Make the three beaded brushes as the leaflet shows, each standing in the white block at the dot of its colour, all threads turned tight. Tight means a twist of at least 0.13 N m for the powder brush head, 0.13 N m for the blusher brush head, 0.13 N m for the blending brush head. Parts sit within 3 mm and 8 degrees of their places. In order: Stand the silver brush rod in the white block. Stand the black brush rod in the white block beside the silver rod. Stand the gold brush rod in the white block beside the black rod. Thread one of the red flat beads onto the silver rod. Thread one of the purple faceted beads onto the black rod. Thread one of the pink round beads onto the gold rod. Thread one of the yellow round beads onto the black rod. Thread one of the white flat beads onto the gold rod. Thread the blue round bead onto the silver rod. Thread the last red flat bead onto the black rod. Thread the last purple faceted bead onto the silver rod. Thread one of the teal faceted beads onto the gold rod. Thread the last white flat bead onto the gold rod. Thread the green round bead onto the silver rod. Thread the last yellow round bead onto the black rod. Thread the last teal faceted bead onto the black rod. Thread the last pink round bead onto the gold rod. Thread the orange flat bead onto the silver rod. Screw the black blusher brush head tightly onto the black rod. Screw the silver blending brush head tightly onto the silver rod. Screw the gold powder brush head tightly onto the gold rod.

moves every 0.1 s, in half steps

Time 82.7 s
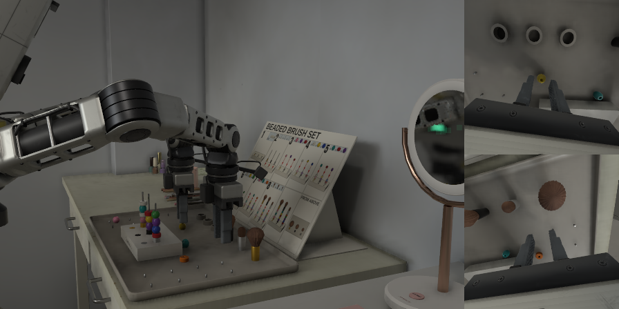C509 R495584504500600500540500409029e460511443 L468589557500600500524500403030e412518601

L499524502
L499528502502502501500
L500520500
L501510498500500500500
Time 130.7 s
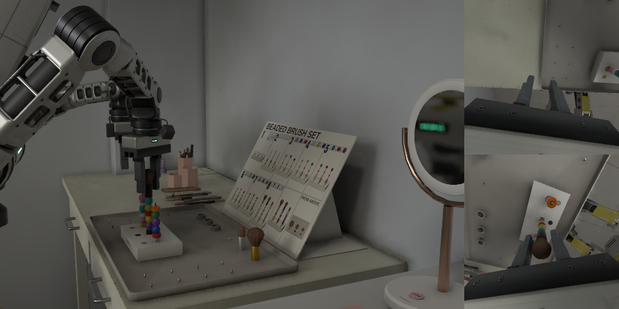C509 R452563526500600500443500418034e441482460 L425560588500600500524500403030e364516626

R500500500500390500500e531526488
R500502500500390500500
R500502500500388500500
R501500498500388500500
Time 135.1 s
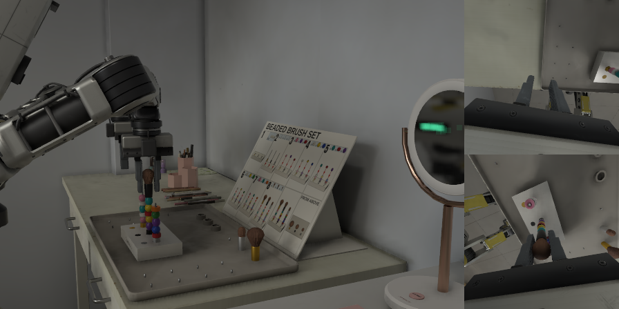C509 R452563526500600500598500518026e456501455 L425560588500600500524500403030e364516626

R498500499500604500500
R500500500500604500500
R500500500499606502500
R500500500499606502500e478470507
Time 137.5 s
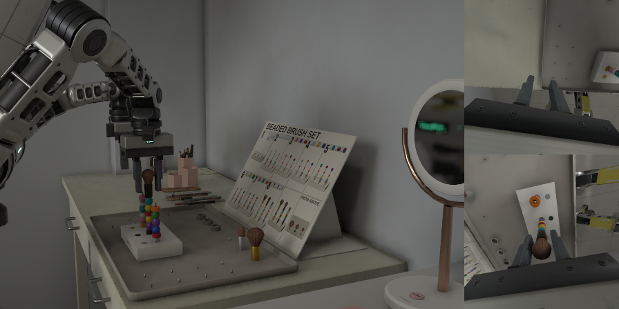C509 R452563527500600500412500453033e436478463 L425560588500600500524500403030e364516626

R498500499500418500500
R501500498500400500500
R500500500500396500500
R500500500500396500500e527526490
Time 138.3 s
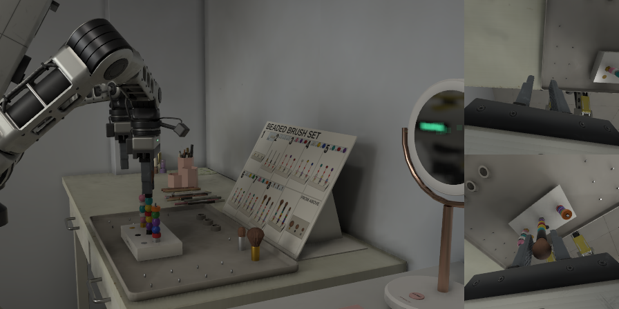C509 R452563526500600500503500400033e446487457 L425560588500600500524500403030e364516626

hold
R500500500500506500466
R500500500500532500500
R500500500500562500500
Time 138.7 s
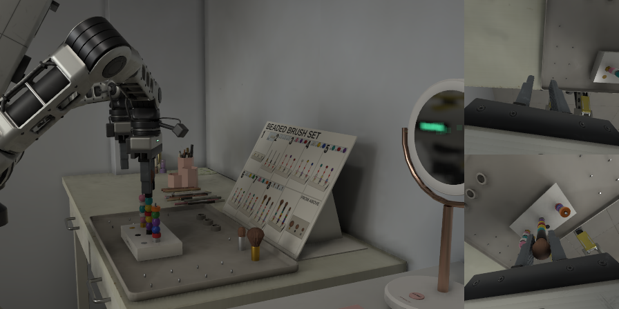C509 R452563526500600500493500400026e446486458 L425560588500600500524500403030e364516626

R500500500500574500500
R500500500500576500500
R500500500500574500500
R500500500500570500500
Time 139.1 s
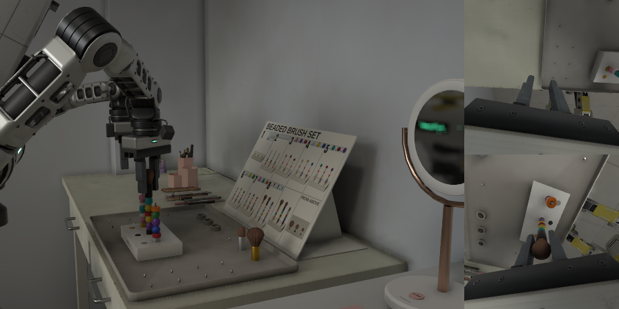C509 R452563526500600500437500422027e441482460 L425560588500600500524500403030e364516626

R500500500500556500500
R500500500500542500500
R500500500500524500500
hold
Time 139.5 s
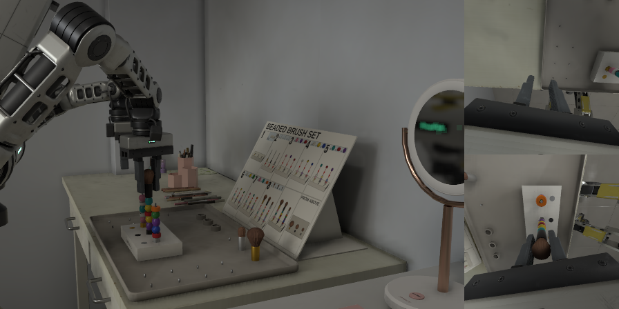C509 R452563526500600500420500440026e438480461 L425560588500600500524500403030e364516626

hold
R500500500500502500510
R500500500500502500508
hold
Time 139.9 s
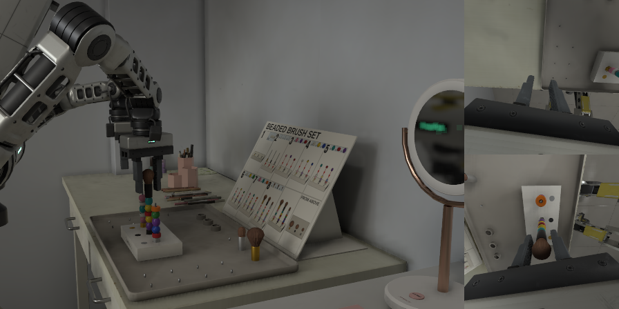C509 R452563526500600500420500441034e438480461 L425560588500600500524500403030e364516626

hold
R500496500500496500500
R500472500500482500500
R500446500500462500500
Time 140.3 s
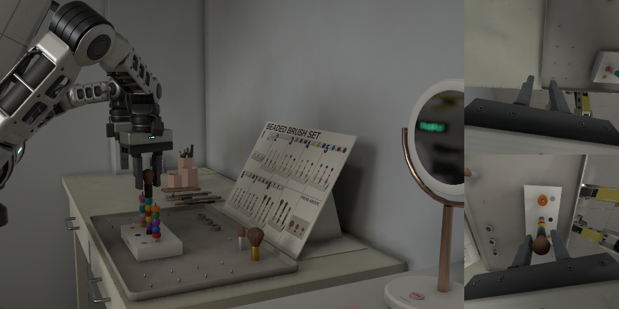C509 R452559526500600500425500433034e438480460 L425560588500600500524500403030e364516626

R500428500500436500500
R503422500500414500500e507502480
R506418499500406500500
R508420499498404499500
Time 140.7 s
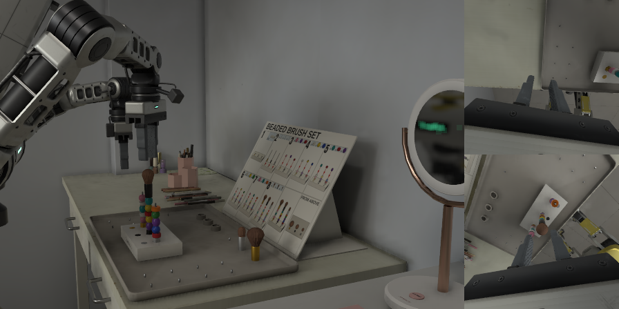C509 R452544526500600500470500405034e440480456 L425560588500600500524500403030e364516626

R524428497498404499500
R542444496500404500500
R559484493499402502500
R569522492499402502500
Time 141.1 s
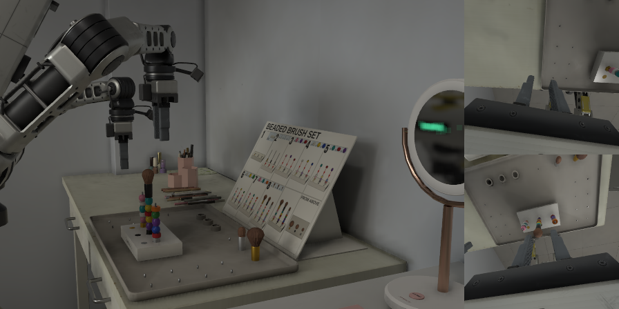C509 R463534525500600500549500413034e445485455 L425560588500600500524500403030e364516626

R571546494500404500500e539546500
R566552493501404498500e533544499
R562556492501402498500
R559560493500402500500
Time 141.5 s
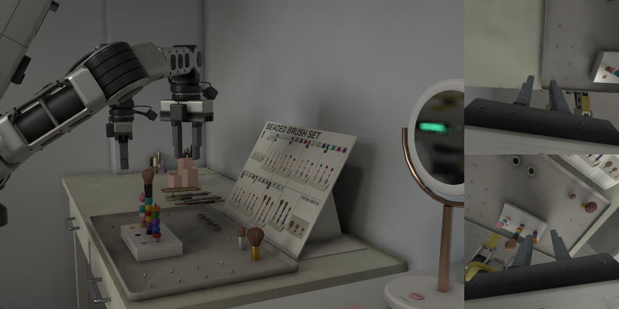C509 R477545523500600500594500467034e453496455 L425560588500600500524500403030e364516626

R559560493500404500500
R556560493500404500500
R556562493501402498500
R555564495501402498500
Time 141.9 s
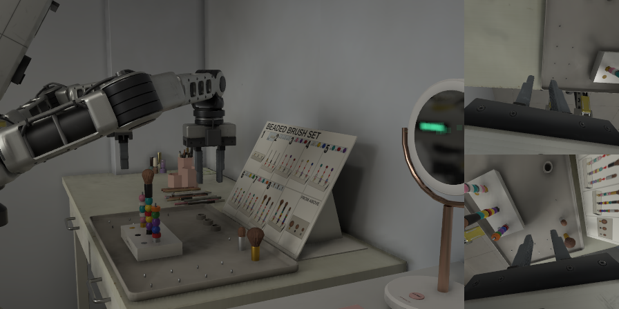C509 R489558522500600500593500538034e459508456 L425560588500600500524500403030e364516626

R553562494500404500500e513540509
R553562494500404500500
R553564494501402498500
R548566495501402498500
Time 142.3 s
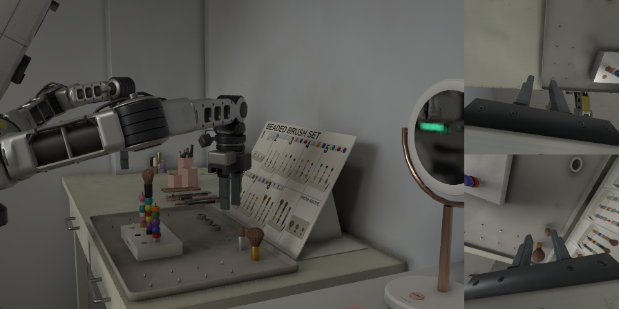C509 R501572520500600500545500590034e462517458 L425560588500600500524500403030e364516626

R537556497498402499500
R524544497498410499500
R513524499500442500500
R506508499
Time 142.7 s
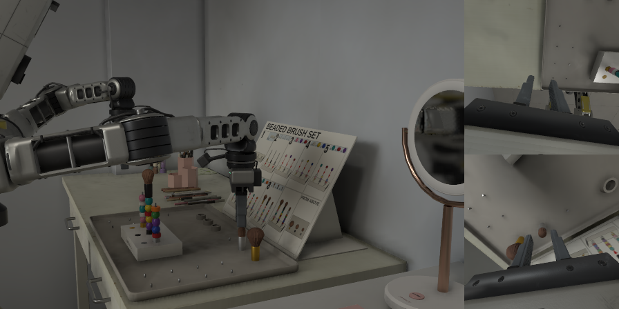C509 R505580519500600500493500600034e463524461 L425560588500600500524500403030e364516626

R500500500
hold
R500504500500500500495
R502520501
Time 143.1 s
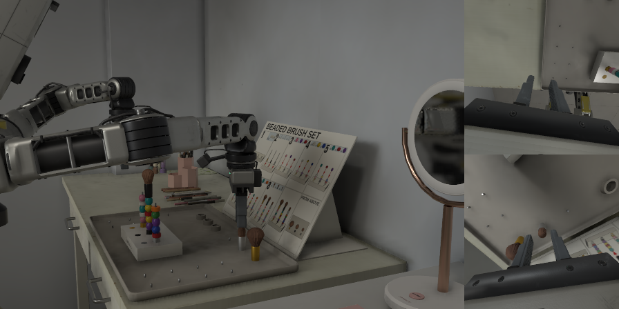C509 R505580520500600500493500600034e463524461 L425560588500600500524500403030e364516626

R503540502
R502546501
R500542500501500498500
R500532500
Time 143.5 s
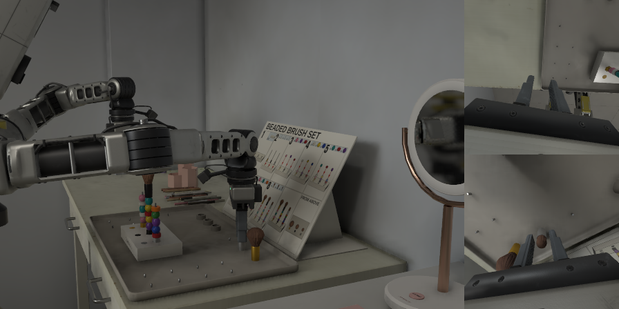C509 R505589520500600500493500600029e464529461 L425560588500600500524500403030e364516626

R500522500
R500512500
hold
hold
hold
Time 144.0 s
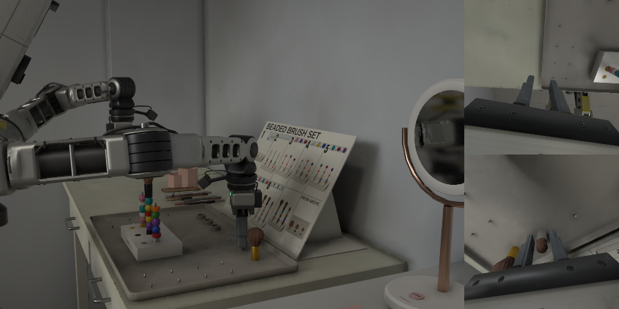C509 R505592520500600500493500600029e464530461 L425560588500600500524500403030e364516626

R500498500500500500471
hold
hold
hold
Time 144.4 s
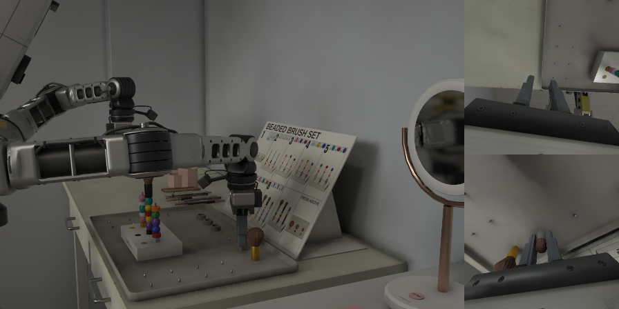C509 R505592520500600500493500600017e464530461 L425560588500600500524500403030e364516626

R499484502500498500500
R497458500500492500500
R484438498500482500500
R467436494500470500500
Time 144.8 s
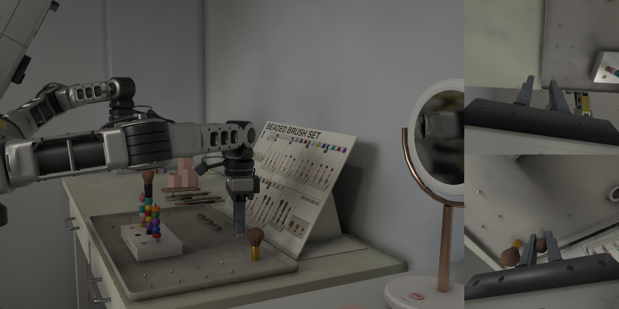C509 R504584520500600500487500599017e464526460 L425560588500600500524500403030e364516626

R453442491499464502500
R444450490499462502500e497464463
R438458491500462500500
R435462488500464500500
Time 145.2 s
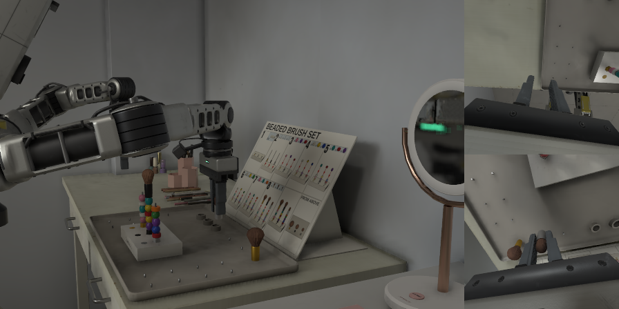C509 R491572518501600500456500590017e463519452 L425560588500600500524500403030e364516626

R435464488499464502500
R432468489499462502500
R429470489499462502500
R428474488499462502500
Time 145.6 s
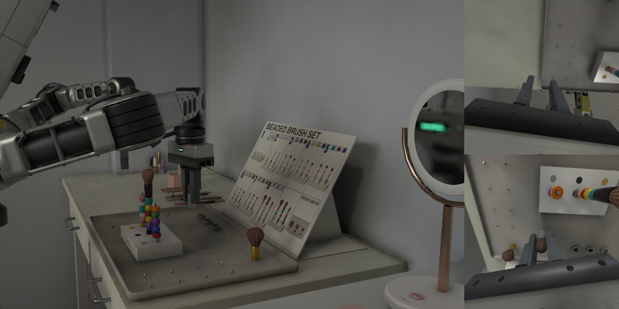C509 R476565515501600500433501574017e462515445 L425560588500600500524500403030e364516626

R428476488499462502500
R428480488500464503500e494486484
R436486489499464502500e495486487
R447494492500462500500e497494490
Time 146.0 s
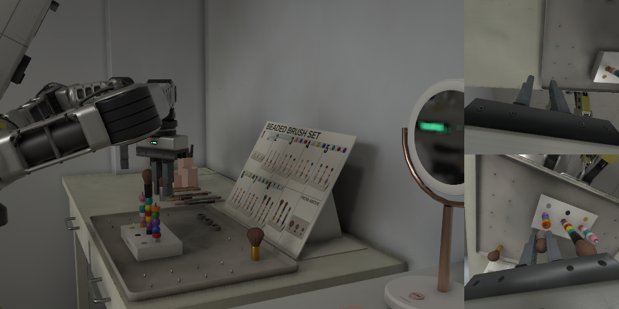C509 R461561513500600500415501553017e461512441 L425560588500600500524500403030e364516626

R466500496500470500500e499500494
R487502498
R497500500
hold
R500500500
R500502500
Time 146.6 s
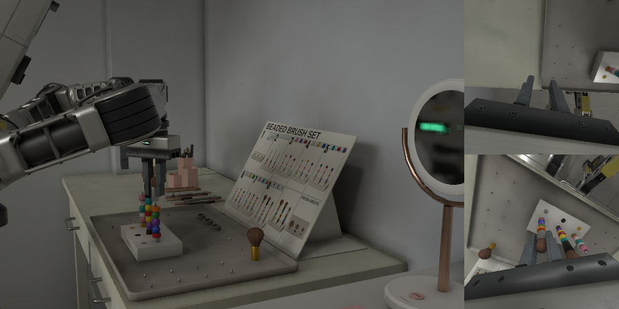C509 R458562513500600500410500544017e460512441 L425560588500600500524500403030e364516626

R500504500
R500508500
R500512500
R501512498
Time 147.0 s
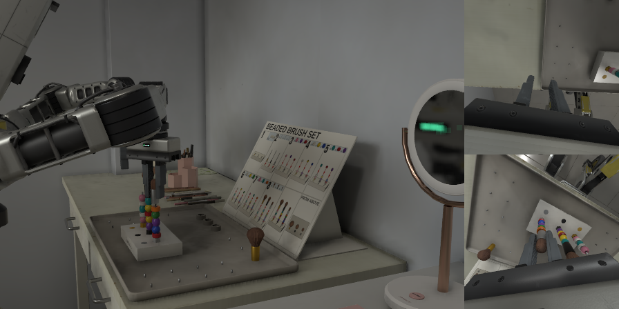C509 R458563513500600500410500544017e461513441 L425560588500600500524500403030e364516626

R501508498
R500504500500522500500
R499502502502564501500
R499502502500594503500e496486499
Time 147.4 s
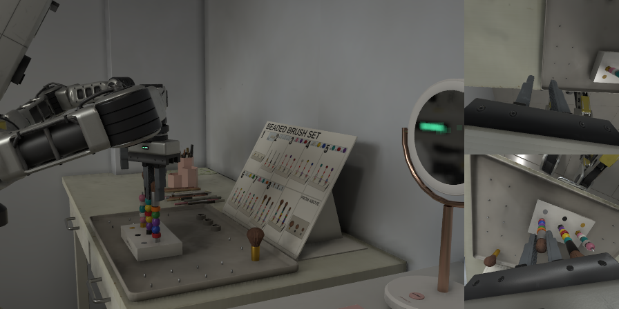C509 R458564512501600500417501555017e461512440 L425560588500600500524500403030e364516626

R500502500500604503500
R500502500500606500500
R499502502500606500500e492478501
R499502502500606500500
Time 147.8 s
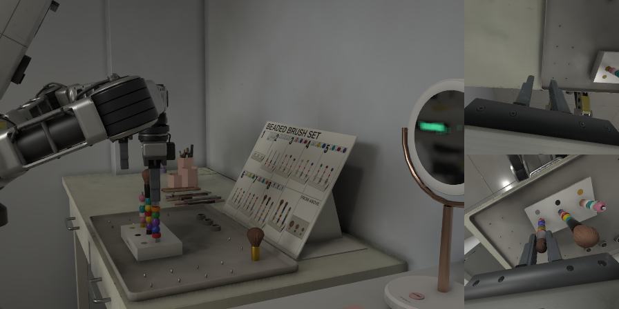C509 R458564512500600500479500598017e459508440 L425560588500600500524500403030e364516626

R500502500500604500500
R500502500502604501500e491480499
R500502500502606501500
R500502500500606500500
